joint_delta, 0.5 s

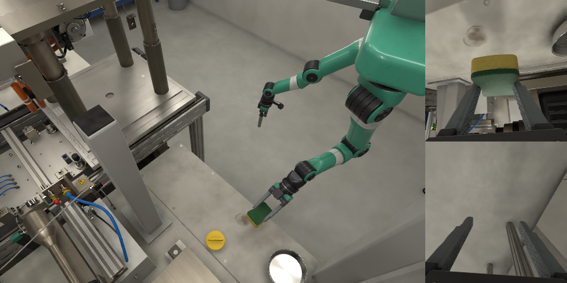R joints -9 35 19 0 -55 9, 371 -144 765, 0 0 -100, 0 100 0, 80. L joints 56 -28 121 -7 -45 9, 156 464 934, 35 66 -66, -88 47 0, 51. Torso joints 404. Base. Camera 142 897 1946, 28 -52 -81, -88 -48 0

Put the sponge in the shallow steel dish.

R500500499500500500500 L756596402609496353499 B500500500
